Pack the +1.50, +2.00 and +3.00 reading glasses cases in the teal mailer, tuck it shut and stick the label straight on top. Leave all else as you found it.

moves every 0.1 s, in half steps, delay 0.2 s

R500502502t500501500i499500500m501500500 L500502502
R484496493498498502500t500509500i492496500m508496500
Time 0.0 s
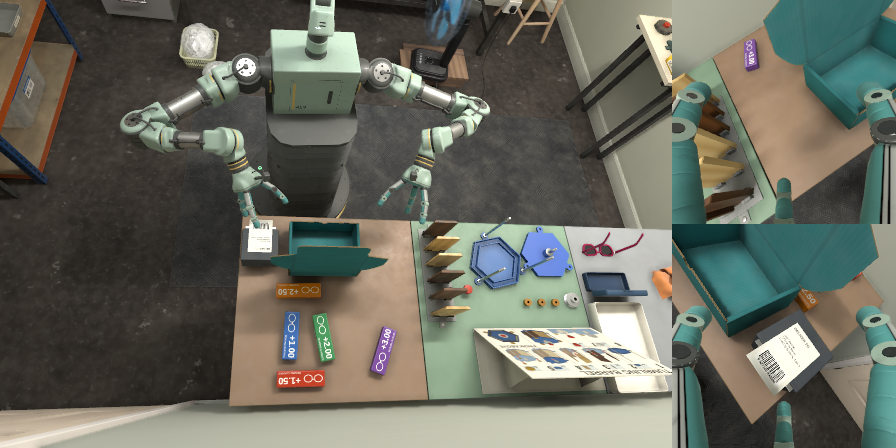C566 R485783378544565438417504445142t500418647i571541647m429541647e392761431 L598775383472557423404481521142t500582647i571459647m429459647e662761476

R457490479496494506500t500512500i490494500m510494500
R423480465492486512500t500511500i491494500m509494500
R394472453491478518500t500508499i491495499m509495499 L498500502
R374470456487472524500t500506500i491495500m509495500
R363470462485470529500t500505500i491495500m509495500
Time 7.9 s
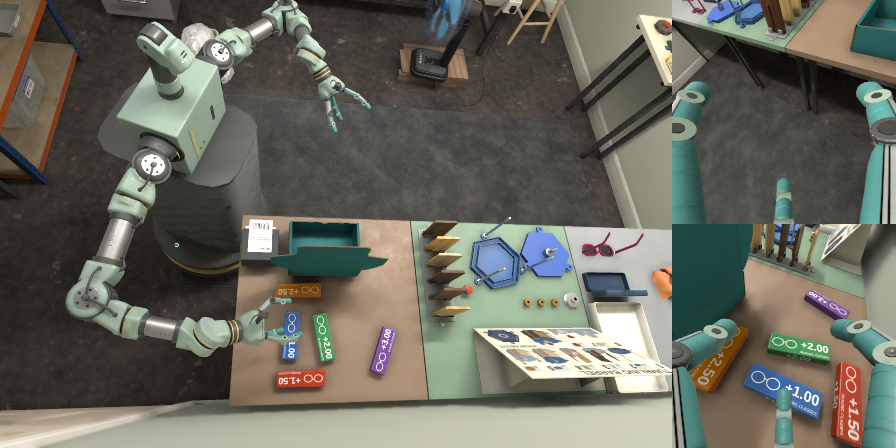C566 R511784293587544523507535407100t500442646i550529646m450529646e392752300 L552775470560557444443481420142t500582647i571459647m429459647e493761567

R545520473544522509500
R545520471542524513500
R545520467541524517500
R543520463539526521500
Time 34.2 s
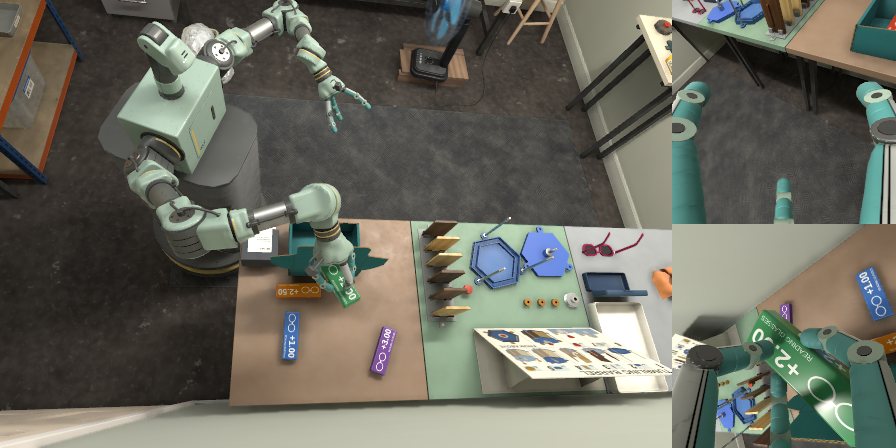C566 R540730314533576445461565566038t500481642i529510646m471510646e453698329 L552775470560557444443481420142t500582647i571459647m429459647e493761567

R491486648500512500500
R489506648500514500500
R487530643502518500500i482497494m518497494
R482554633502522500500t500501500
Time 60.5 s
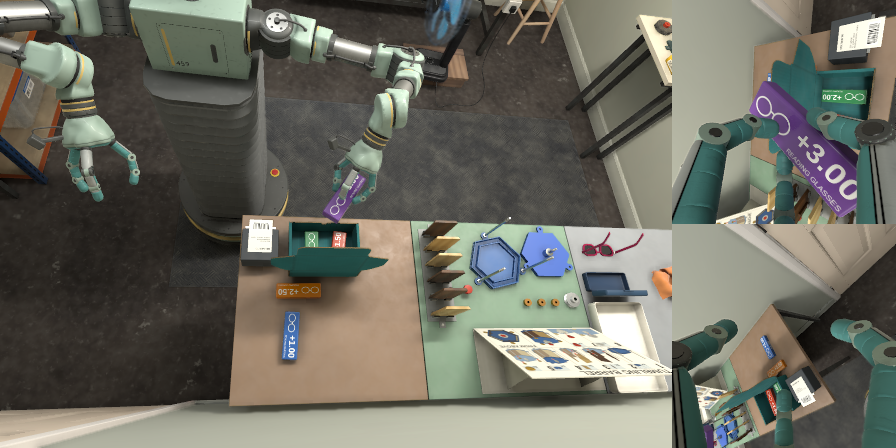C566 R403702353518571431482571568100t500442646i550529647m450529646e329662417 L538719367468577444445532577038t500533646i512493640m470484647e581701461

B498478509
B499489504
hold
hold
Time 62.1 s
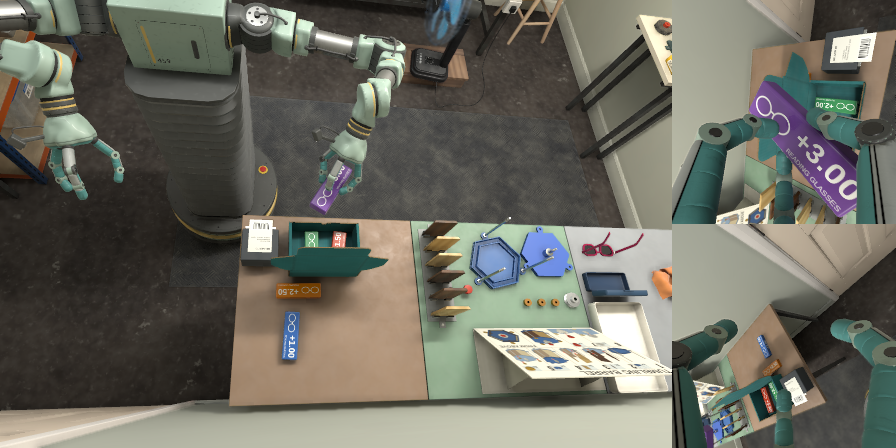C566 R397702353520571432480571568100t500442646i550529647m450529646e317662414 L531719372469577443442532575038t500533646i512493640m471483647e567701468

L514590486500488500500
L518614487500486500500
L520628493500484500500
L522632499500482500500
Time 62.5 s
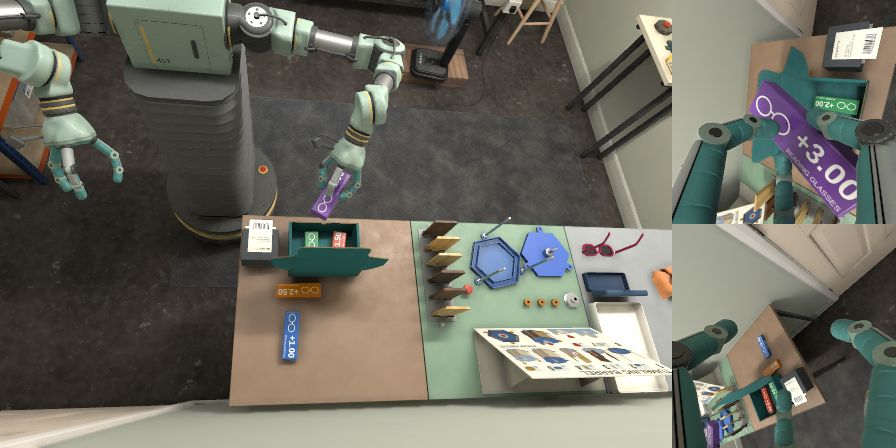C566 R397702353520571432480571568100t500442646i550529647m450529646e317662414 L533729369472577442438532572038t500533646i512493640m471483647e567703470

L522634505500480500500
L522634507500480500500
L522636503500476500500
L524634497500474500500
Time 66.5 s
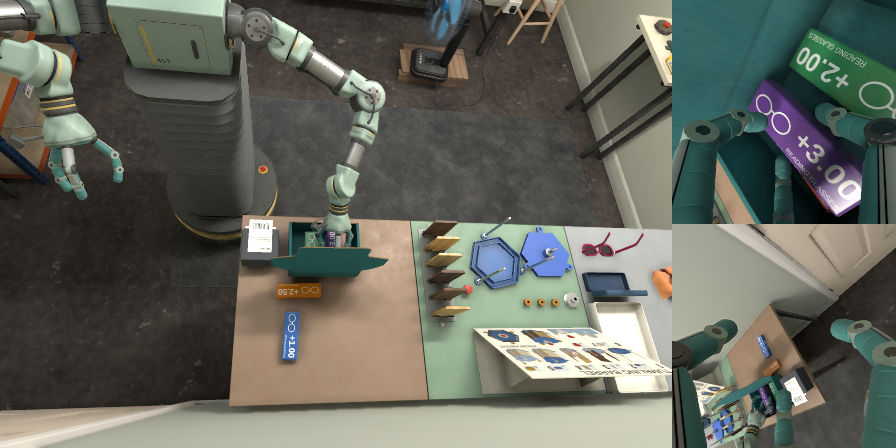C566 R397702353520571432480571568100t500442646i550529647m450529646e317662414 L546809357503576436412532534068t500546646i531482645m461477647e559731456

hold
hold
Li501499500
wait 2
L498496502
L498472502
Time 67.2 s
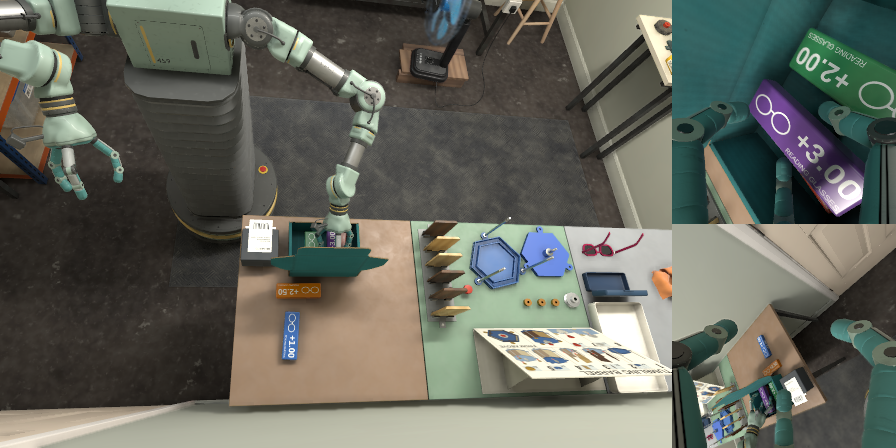C566 R397702353520571432480571568100t500442646i550529647m450529646e317662414 L546809357503576436412532535076t500546646i539477646m460477647e559731456

L498442502
L496416502
L494402504
L481394517500504500500
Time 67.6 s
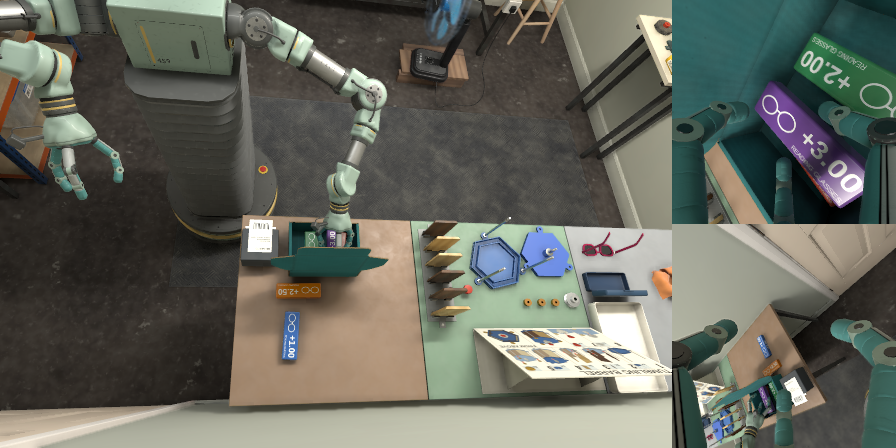C566 R397702353520571432480571568100t500442646i550529647m450529646e317662414 L546802357503576436412532534076t500546646i539477646m460477647e561727457

L465388529498510500500
L443386542496514500500
L430386548496518500500
L419388545496518500500
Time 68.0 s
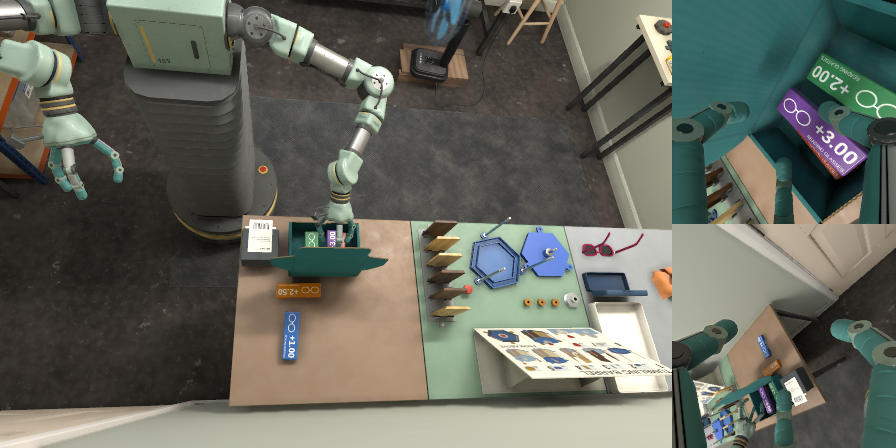C566 R397702353520571432480571568100t500442646i550529647m450529646e317662414 L542786360501576435413532537076t500546646i539477646m460477647e564719462

L415386537496518500500
L415384523496516500500
L416382509496516500500
L420380495496516500500
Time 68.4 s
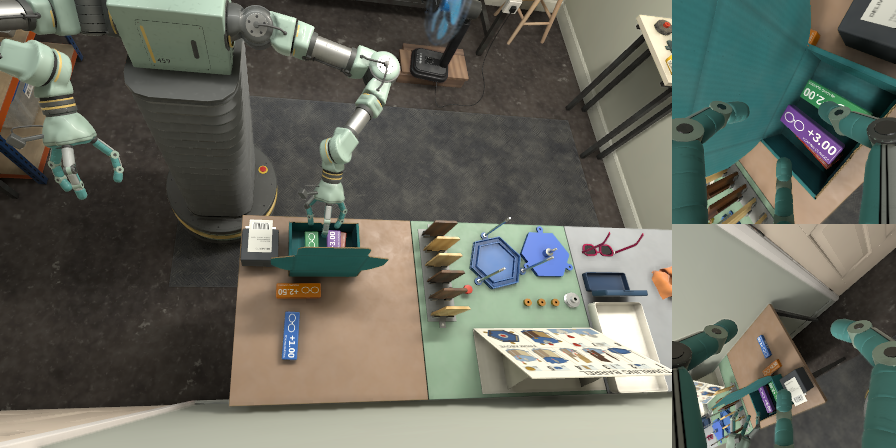C566 R397702353520571432480571568100t500442646i550529647m450529646e317662414 L530768366495574433417533544076t500546646i539477646m460477647e566712466

L421378485496516500500
L421378477496516502500
L421380471496516502500e479488423
L417384467496518500500
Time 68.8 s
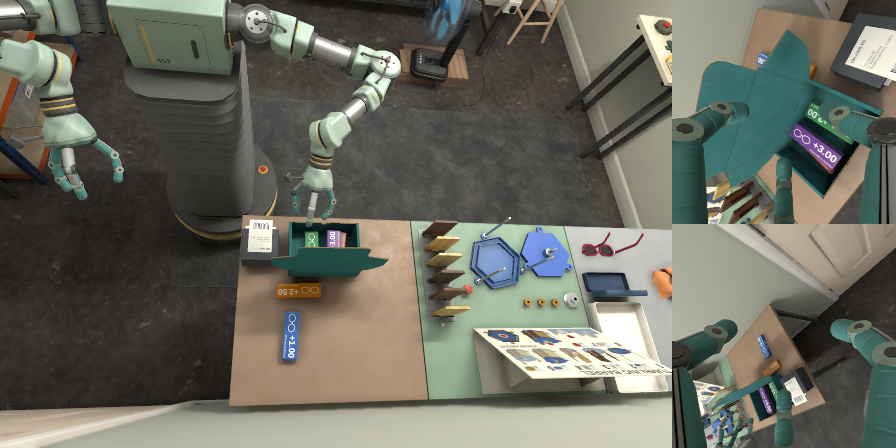C566 R397702353520571432480571568100t500442646i550529647m450529646e317662414 L518749364489573433420534550076t500546646i539477646m460477647e565710461

L415388465496518500500
L411392463496518500500
L413400463496516500500
L423414467496514500500
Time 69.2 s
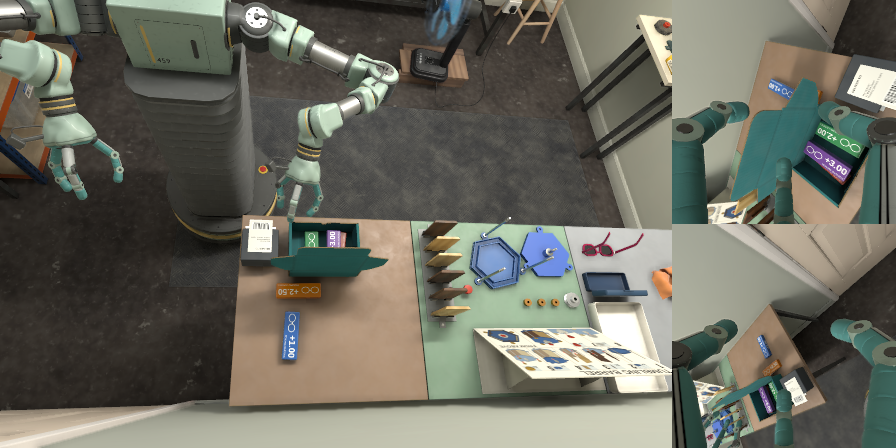C566 R397702353520571432480571568100t500442646i550529647m450529646e317662414 L505732359482572433425535557076t500546646i539477646m460477647e562708449

L437434474
L459458485
L478478493
hold
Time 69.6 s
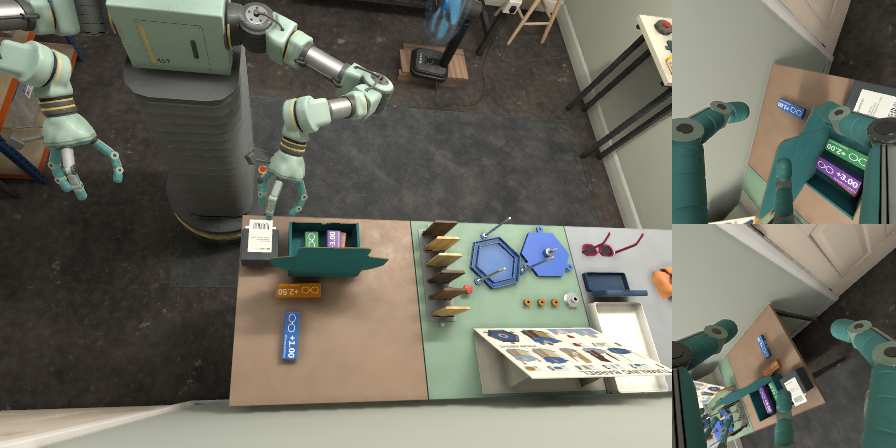C566 R396702353520571432480571568100t500442646i550529647m450529646e317662414 L495721354478571433429536560076t500546646i539477646m460477647e557705439

hold
hold
hold
hold
hold
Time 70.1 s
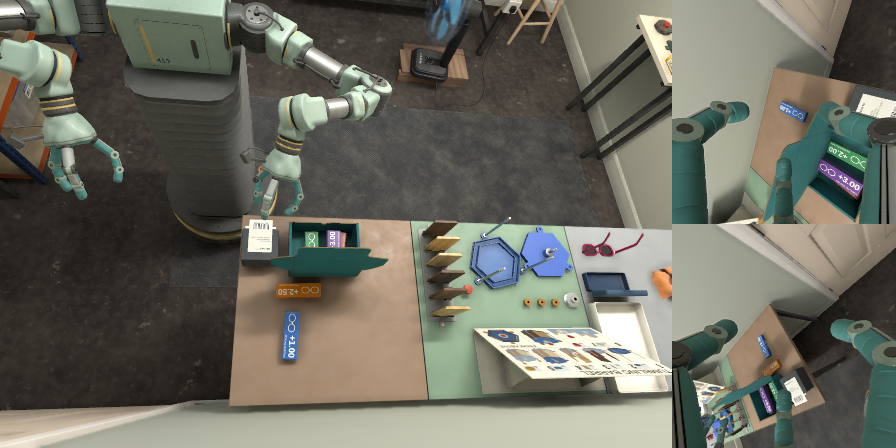C566 R396702353520571432480571568100t500442646i550529647m450529646e317662414 L494719353478571433429536561076t500546646i539477646m460477647e556704436

B500502500
B500507501
B501516502
L504502504 B502525502
B502534503
B502542504
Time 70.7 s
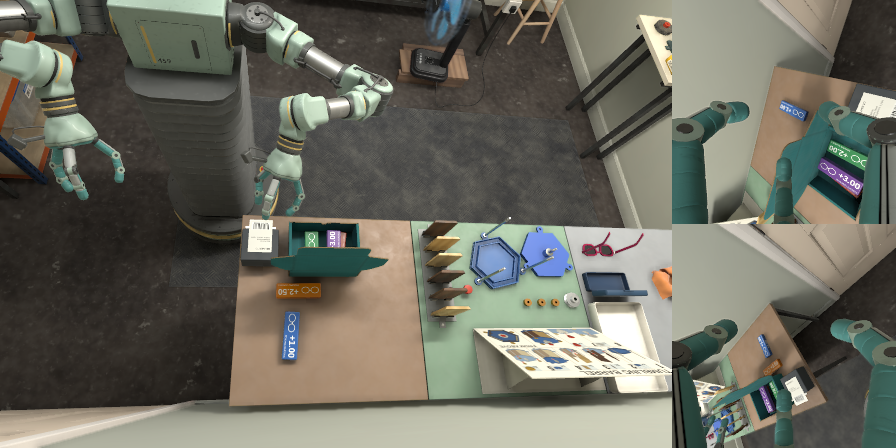C566 R398702353521570432480571568100t500442646i550529647m450529646e320662413 L495719354479571433429536560076t500546646i539477646m460477647e558704436

B502550505
B503556505
B503560506
B503564506
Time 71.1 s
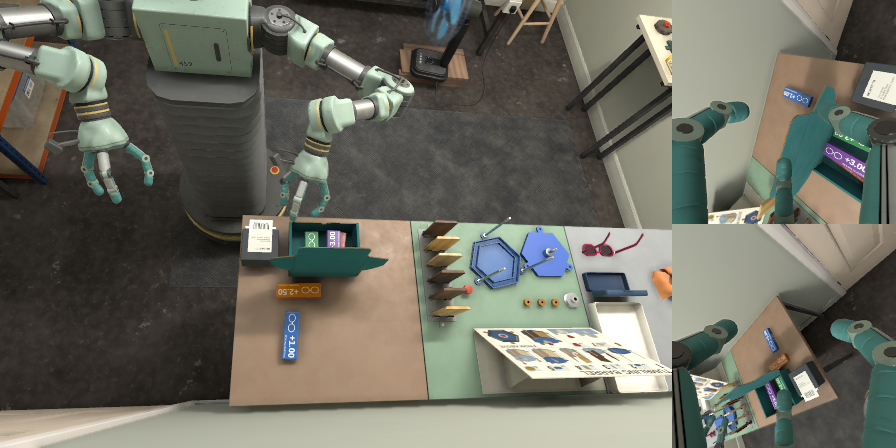C566 R419702352521571432479571567100t500442646i550529647m450529646e342662412 L516719354479571432428536559076t500546646i539477646m460477647e581704438

B503567507
B503569507
B504570507
B504569506
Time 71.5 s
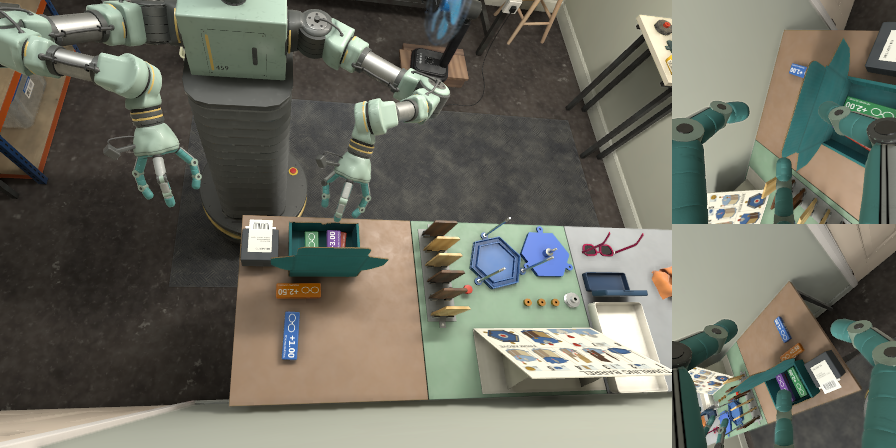C566 R447702352523571433478571567100t500442646i550529647m450529646e370662410 L544719355480571432427536558076t500546646i539477646m460477647e608704440

B503567506
B503563506
B503559506
B503554505
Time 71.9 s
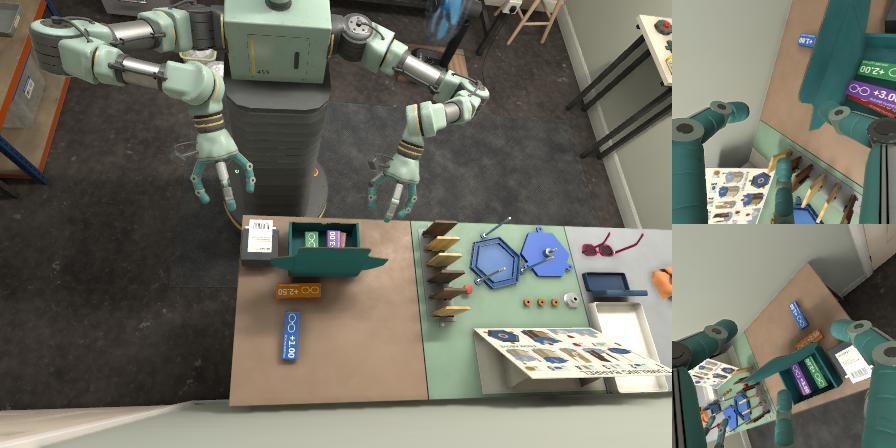C566 R478702352523571433476571567100t500442646i550529647m450529646e398662408 L575719357481571432426535557076t500546646i539477646m460477647e635704443

B502548505
B502541504
B502532504
B501524502
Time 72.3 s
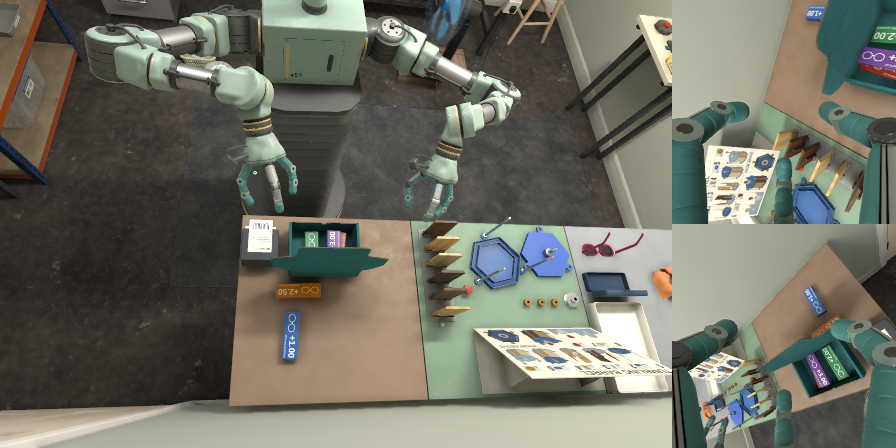C566 R500702352524571434476571566100t500442646i550529647m450529646e419662408 L597719359482571431425535556076t500546646i539477646m460477647e655704445

B501515501
hold
hold
hold
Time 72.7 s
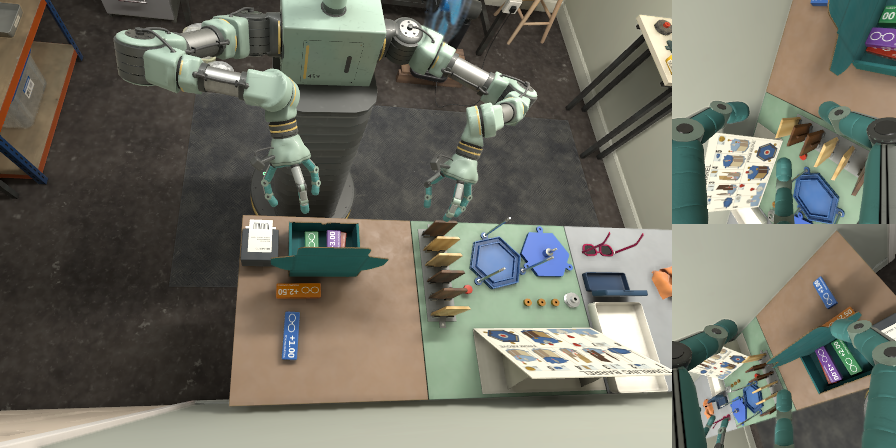C566 R510702353525571434475571566100t500442646i550529647m450529646e425662408 L607719360483571431425535556076t500546646i539477646m460477647e662704446

hold
hold
hold
hold
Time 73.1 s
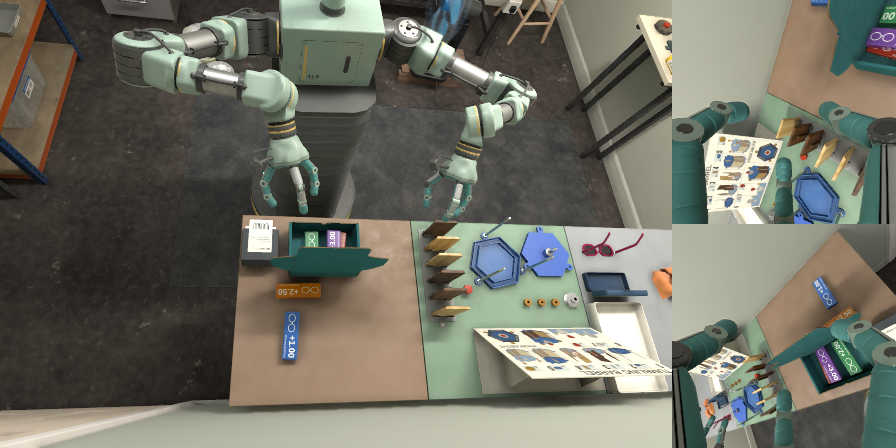C566 R509702352525571434475571566100t500442646i550529647m450529646e426662407 L606719359483571431425536556076t500546646i539477646m460477647e663704446

hold
hold
R494502500m502499500 Lt500499500i500501500m501501500
R492508492506492496500t500509500i492495500m509495500 L494506498506494506500t500491500i492505500m508505500
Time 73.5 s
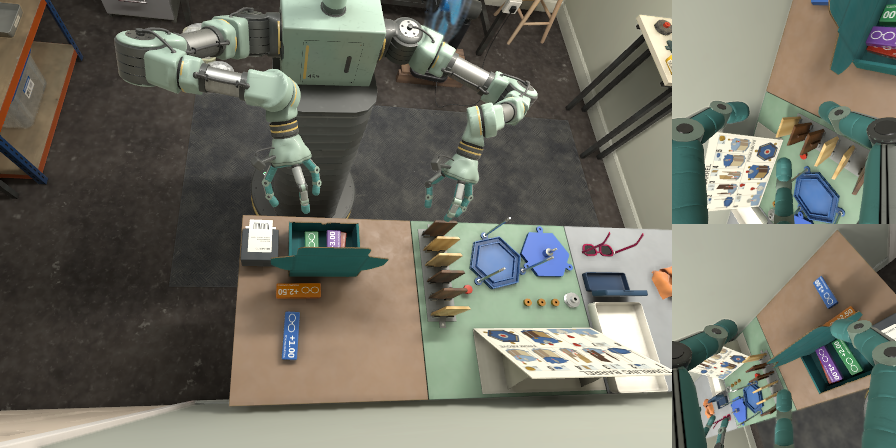C566 R510702353525571434475571566100t500442646i550529647m450529646e426662407 L607719360483571431425536555076t500546646i539477646m460477647e663704446

R487514482514482492500t500511500i490494500m511493500 L492512494512488514500t500488500i490506500m511506500
R481522473522474485500t500510500i490494500m511493500 L490518490519482521500t500488500i490506500m511506500
R477524467527470479500t500506500i490494500m511494500 L488522486525478525500t500488500i490506500m511506500
R475526465527470473500t500510500i490494500m510494500 L485524482527474527500t500489500i490506500m510506500
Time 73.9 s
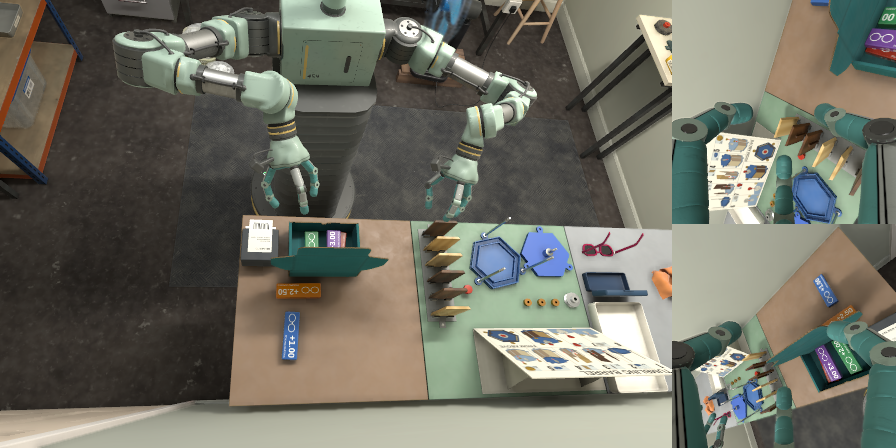C566 R509703351529573438474569568083t500451647i543525647m458525646e423666407 L606720359482572433422531554059t500537647i533481646m467481647e662705444

R477526467527470467500t500511500i490494500m510494500 L483524483529472529500t500498500i498501500m503502499
R477526471523474461500t500512500i489494500m510494500 L481526481529470529500t500494498i492504498m509505497
R477524473521478457500t500512500i489494500m510494500 L479528481529470527500t500499500i499501500m501501500
R479524477514484454500t500512500i490494500m509495500 L477530477529468525500t500494498i493504498m507504498
